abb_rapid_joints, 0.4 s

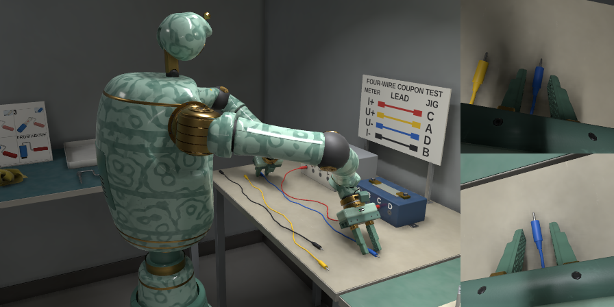R joints 88 27 -120 77 -149 108 113, 518 -327 866, 2 -64 -77, -100 -3 0, 34. L joints 89 33 -120 84 -152 108 114, 499 346 866, 4 64 -77, 100 -6 0, 30. Torso joints 358. Base. Camera -219 -1172 1492, 34 89 -31, 93 -36 -2
T_ROB_R: MoveAbsJ [88.4,27.2,-119.8,76.9,-148.6,107.7,113.1], vmax, fine, tool0;
T_ROB_R: g_MoveTo 33.8;
T_ROB_L: MoveAbsJ [89.0,32.5,-120.4,84.5,-151.6,107.7,114.3], vmax, fine, tool0;
T_ROB_L: g_MoveTo 30.1;
Set_torso [357.7];
Set_base [0.0,0.0,0.0];

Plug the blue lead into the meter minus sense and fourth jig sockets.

T_ROB_R: MoveAbsJ [87.9,27.0,-119.7,76.3,-148.7,107.2,113.3], vmax, fine, tool0;
T_ROB_R: g_MoveTo 0.2;
T_ROB_L: MoveAbsJ [88.6,32.7,-120.1,84.3,-151.5,106.8,114.1], vmax, fine, tool0;
T_ROB_L: g_MoveTo 0.0;
Set_torso [356.9];
Set_base [0.1,0.0,0.0];
